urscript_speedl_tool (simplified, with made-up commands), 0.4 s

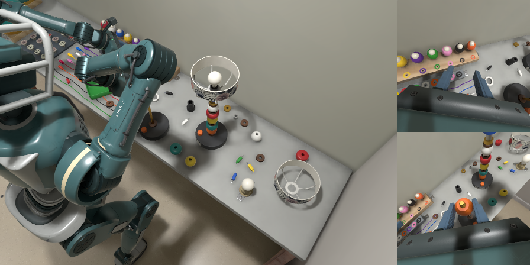R -190 786 661, 67 71 22, 32 -1 -95, 39. L -282 866 925, 65 71 28, 39 0 -92, 47. Base. Camera 1026, 0 85 53, 100 1 0

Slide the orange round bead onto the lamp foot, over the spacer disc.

right: speedl(in_tool([-0.153, -0.003, 0.154, 0.00, 0.00, 0.00]), a=5)
right: rq_move(179)
left: speedl(in_tool([0.000, 0.000, 0.000, 0.00, 0.00, 0.00]), a=5)
left: rq_move(146)
set_base([0.000, 0.000, 0.000])
